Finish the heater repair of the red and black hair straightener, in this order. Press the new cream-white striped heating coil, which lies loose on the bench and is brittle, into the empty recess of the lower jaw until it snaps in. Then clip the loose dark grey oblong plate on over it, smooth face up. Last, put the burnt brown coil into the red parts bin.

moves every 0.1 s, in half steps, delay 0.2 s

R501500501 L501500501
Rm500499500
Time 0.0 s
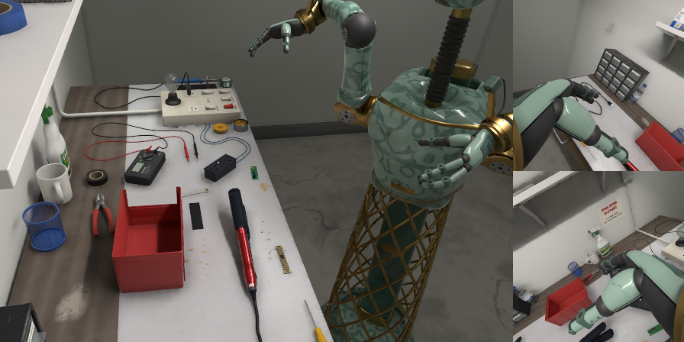C535 R515597522464542417416524548080t513490603i518589604m503590605e563574496 L581604414415543530526484595081t513510603i518411604m503411605e677599420

Ri498500500m500484499
Ri496500500m500463488
Ri496500500m501453468
Ri497500500m502464463
Rm501483472
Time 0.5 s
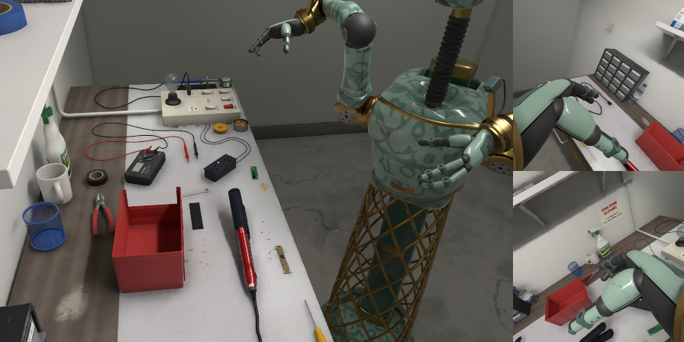C535 R515597522464542417416524549069t513490603i515589604m504553593e563574496 L581604413415543530526484595081t513510603i518411604m503411605e677599420

hold
Rm500498494
Rt500501500m500500496
R489524500504504498500t500508501i500492501
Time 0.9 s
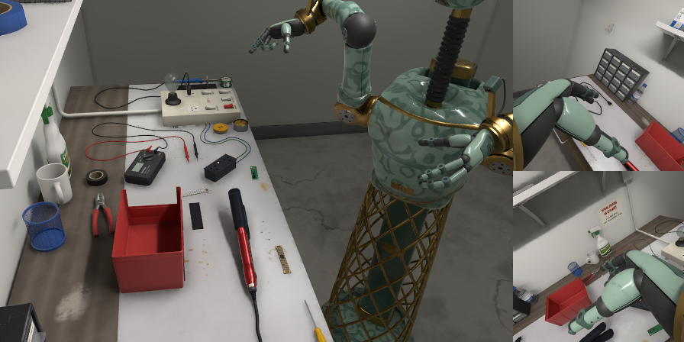C535 R515597522464542417416524549060t513489603i513589604m505536565e563574496 L581604414415543530526484595081t513510603i518411604m503411605e677599420

R470560497512510492500t500511498i500489497
R459582494517512488500t500514492i500487491
R454588493517514488500t500513487i500488487
R454588493518514489500t500510489i500490490
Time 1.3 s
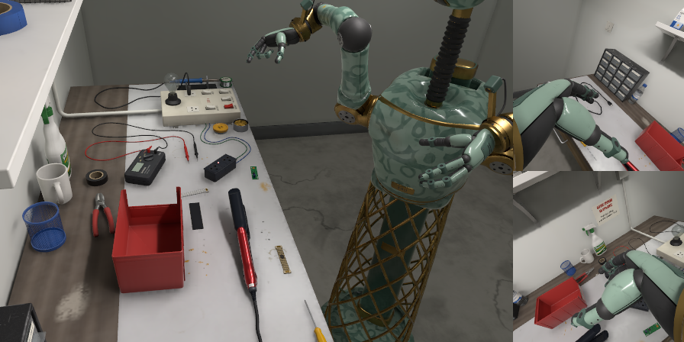C535 R509609521462550422420524555042t513501602i513576602m505537563e557577491 L581604413415543530526484595081t513510603i518411604m503411605e677599420

R456588495518514489500t500510493i500490495
R457588496518514489500t500508498i500494499
R459586494518514489500t500504499i500496499m500500499
R457586493518516489500t500503499i500497499m501500500
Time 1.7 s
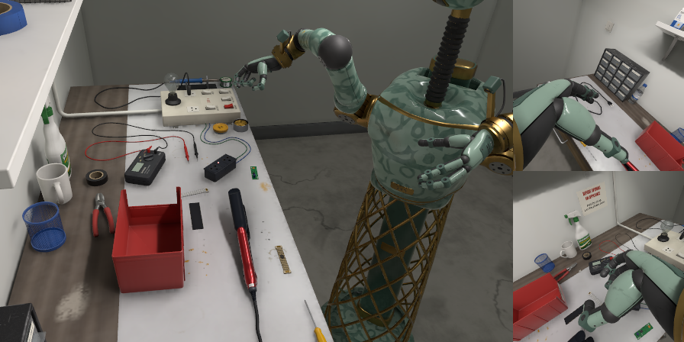C535 R499629519459563434428522566023t513514591i513564592m505537562e547586484 L580604413415543530525484595081t513510603i518411604m503411605e677599420

R456588492518516489500i500498500e466574452
R456588492519514488500e471580454
R456586492518514489500t500499500e482578461
R456586492518514489500t500501500i500497499m500500499e490562472
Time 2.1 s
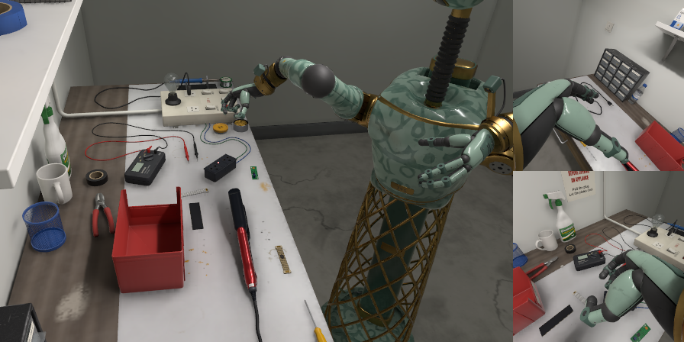C535 R489649518459576449438518577019t513517590i514561592m506537562e539601474 L580604413415543530525484595081t513510603i518411604m503411605e677599420

R454586490518514489500t501500500i500499499m499500500e494540486
R454586490517514491500t501502500i501497499e490522499
R454586490517514491500i500501500e481512512
R453586489518514489500t500501500e472512521
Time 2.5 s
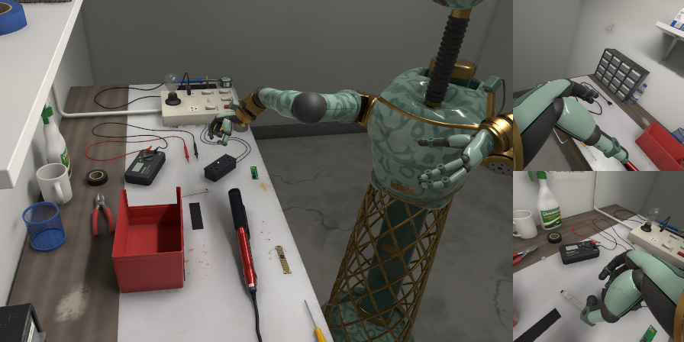C535 R479669517461585464449512585018t514517590i514560591m505537562e536610471 L581604414415543530526484595081t513510603i518411604m503411605e677599420

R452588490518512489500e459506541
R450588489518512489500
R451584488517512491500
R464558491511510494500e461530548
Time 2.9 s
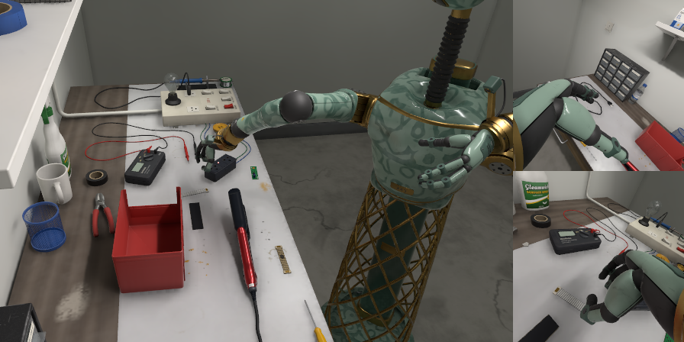C535 R469690515467592480458504591017t514518590i514560591m505537562e528613480 L580604413415543530526484595081t513510603i518411604m503411605e677599420

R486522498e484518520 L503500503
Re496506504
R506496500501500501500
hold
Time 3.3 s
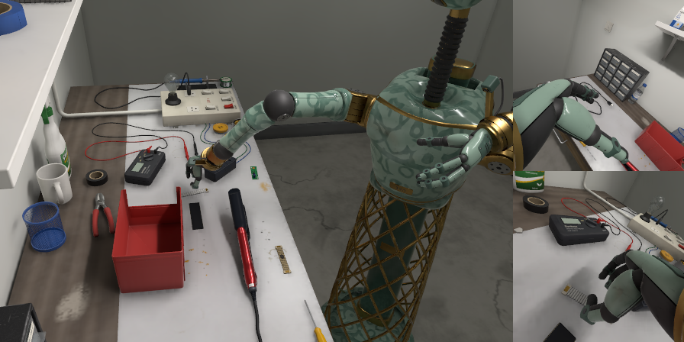C535 R464697514469594487463501593017t514518590i514561591m505537562e523617486 L580604414415543530526484595081t513510603i518411604m503411605e677599420

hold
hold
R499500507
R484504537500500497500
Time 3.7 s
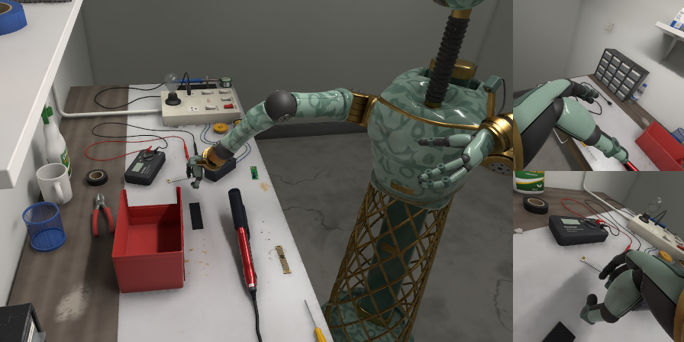C535 R464697514468594487463500593017t514518590i514561591m505537562e523617486 L580604414415543530526484595081t513510603i518411604m503411605e677599420

R467512568501498496500
R462520579503498494500
R466524572
R480532545501500499500
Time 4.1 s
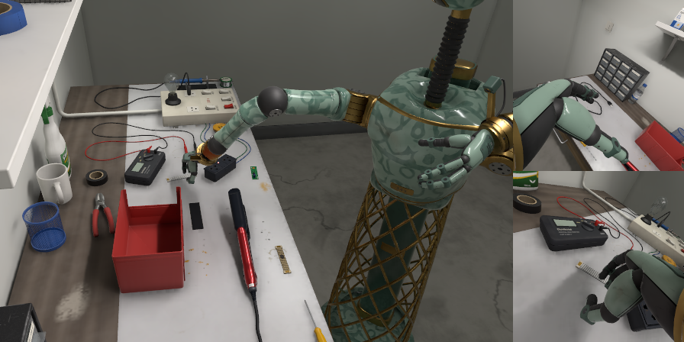C535 R458700526472595488462501592017t514518590i514561591m505537562e517620500 L580604414415543530526484595081t513510603i518411604m503411605e677599420

R495536514
R503530500
R506520500
R506510500
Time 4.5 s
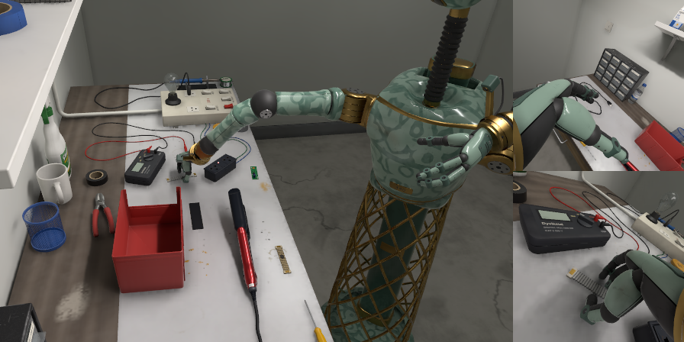C535 R454708532473596489462500592017t514518590i514561591m505537562e515628506 L580604414415543530526484595081t513510603i518411604m503411605e677600420

Ri500500501
Rt499499501
hold
Rt499503501i500497501
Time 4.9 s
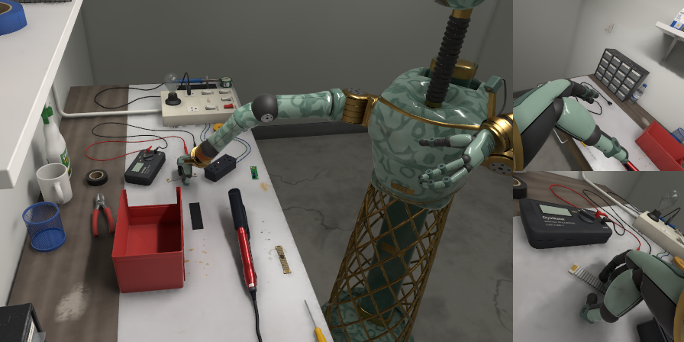C535 R455708532472595489462500593017t515519590i514560591m505537562e515629507 L581604414415543530526484595081t513510603i518411604m503411605e677599420

Rt499504501i500496501
Ri500496501
Rt499504500i500495500
Ri500495500
Rt500503500i501495500
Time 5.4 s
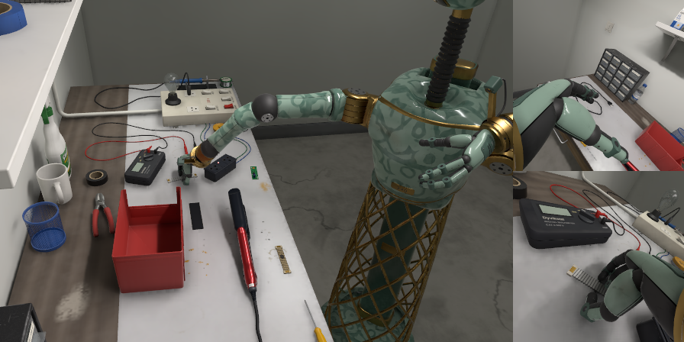C535 R455708532472595489462500593012t515521590i514556591m505537562e515629507 L581604413415543530526484595081t513510603i518411604m503411605e677599420

Rt499497500i500496500
Ri500496501
Rt499500500i500499500
Rt499505500i500499499m501500498
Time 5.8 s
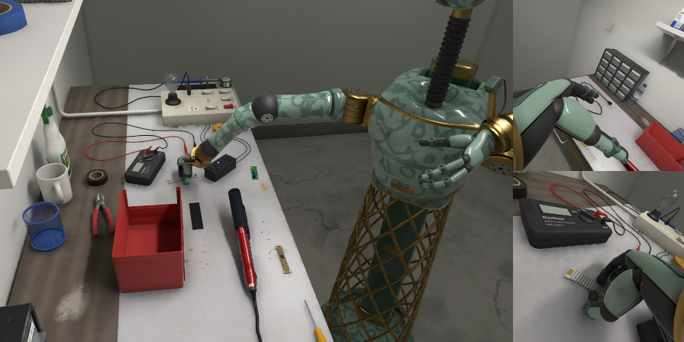C535 R455708532472595489462500593009t515522590i515552591m505537562e515629507 L581604414415543530526484595081t513510603i518411604m503411605e677599420

Rt500507499i501498499m501500497
R501498501t500504499i500498499
R501490501t500503500i501496499m500500497
R501482501t500504499i501495498m500500497
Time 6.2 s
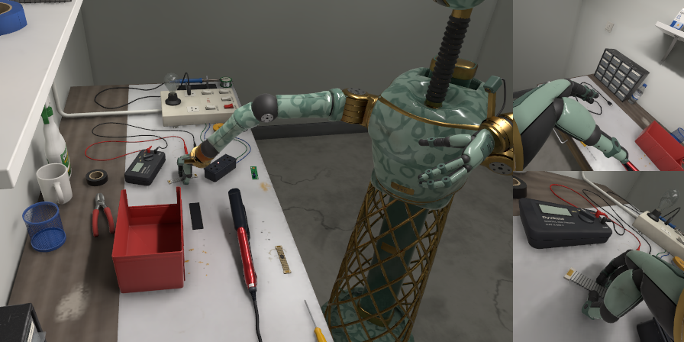C535 R455708532473595489462500593007t515524590i515552591m506537560e515629507 L581604413415543530526484595081t513510603i518411604m503411605e677599420

R504476501t500502500i501496499e502476504
R506462500i500497499m500500498
R506452500
R504468498t500502499
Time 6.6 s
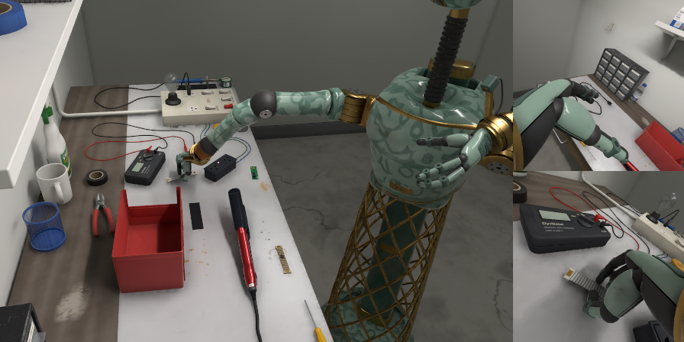C535 R454704532473596488462500592007t515524591i515552592m506537557e515623507 L580604414415543530526484595081t513510603i518411604m503411605e677599420

R503490500
hold
hold
hold
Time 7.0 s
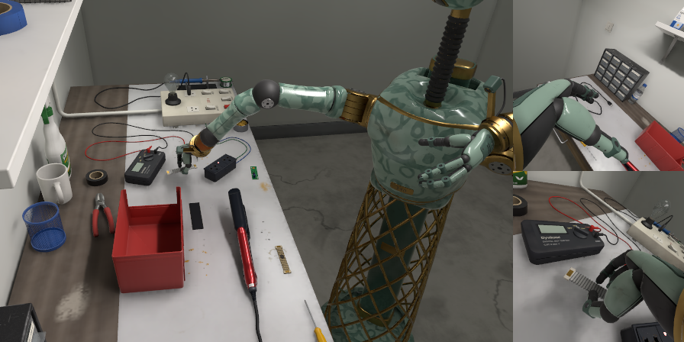C535 R455699532473595488462500592007t515524591i515551592m506537556e516620507 L580604414415543530526484595081t513510603i518411604m503411605e677599420

hold
R507496501
R508496500
hold
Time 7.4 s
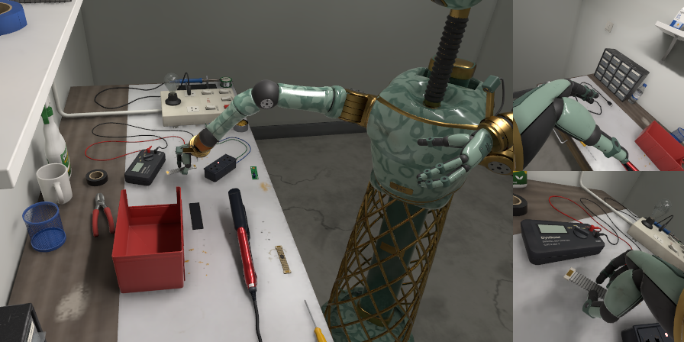C535 R454699532473595488462500592007t515524591i515551592m506537556e516620507 L580604414415543530526484595081t513510603i518411604m503411605e677599420

R504498501
hold
hold
R521500462500484500500t500503498m500500501
R544502426499468501500
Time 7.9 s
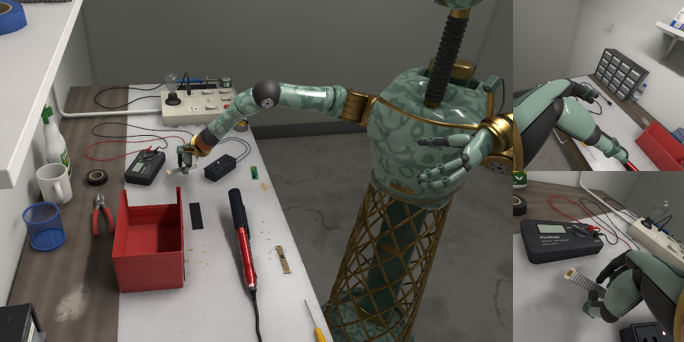C535 R455699532473596488462500592007t515524591i515551592m506537556e516619507 L580604414415543530526484595081t513510603i518411604m503411605e677599420

R561504426497462500500i501496498m500500499
R570504439497462497500t500504498i501495498
R573502448496462499500t500505498m500500498
R576504456494462500500t500506497i501494497m500501498
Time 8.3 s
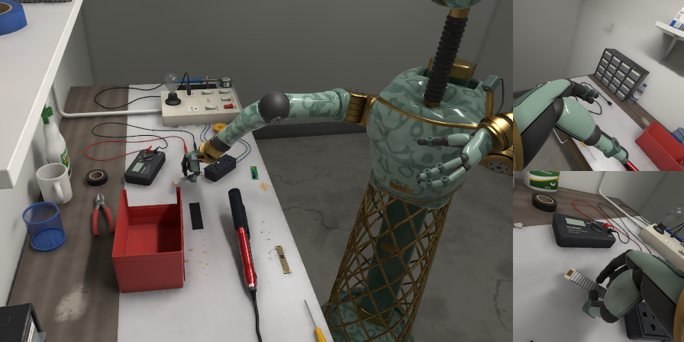C535 R465700518476595482442501581007t515524591i515552592m506537556e525625480 L580604413415543530525484595081t513510603i518411604m503411605e677599420

R582506467496462499500i501493497e552546450
R583508476496464499500t500507497i501492496m500501498
R566522488497474500500
R544536497499484499500
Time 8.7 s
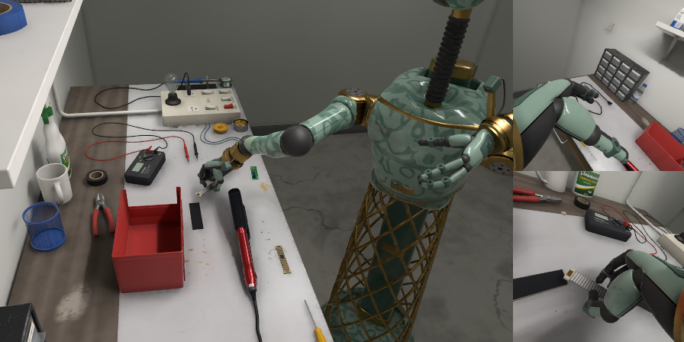C535 R482700509482595474421503562007t515525591i515552592m506538554e536635468 L580604414415543530526485595081t513510603i518411604m503411605e677599420

R523536502499492499500t500506497i501493497
R509530503t500504498i501496498
R501516501t500503498m500500501
Rt500502499i500497499
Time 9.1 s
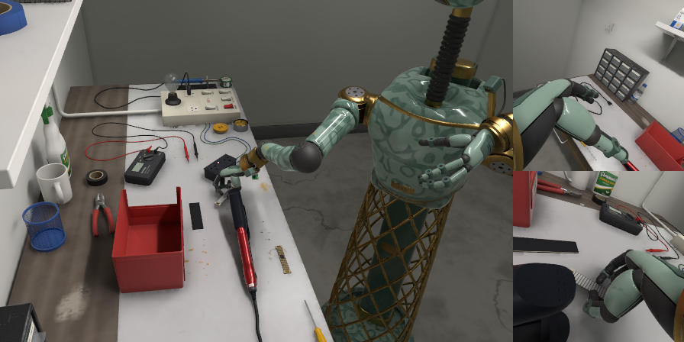C535 R490707508485594471415503553007t515525591i515552592m506538553e539642468 L581604414415543530526484595081t513510603i518411604m503411605e677599420

Rt500501500i500499500m500500501
Rt500499500i500501500m500500499
Rt500497500i500502500m500500499
R501502501t500496500i500504499
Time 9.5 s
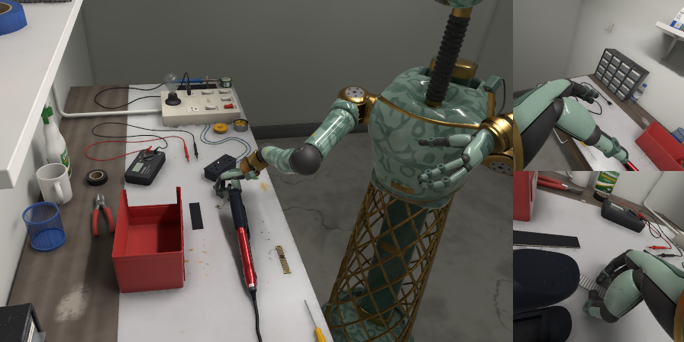C535 R490708508485594471415503553007t515525590i515552592m506538554e539642468 L581604414415543530526484595081t513510603i518411604m503411605e677599420

Rt499495500i499505499
Rt499494500i499509499m500499504
Rt499496500i499507500m500498506
Ri499506500m500499506
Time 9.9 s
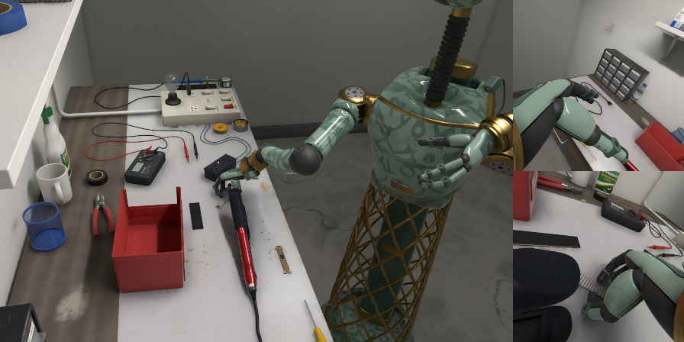C535 R490708508485594471415503553014t514520590i514556591m506538553e539642468 L580604414415543530526484595081t513510603i518411604m503411605e677599420

Rm500500505
R500498503m500501504
R503484506493498505500i500501501
R507472510486498509500i500500501
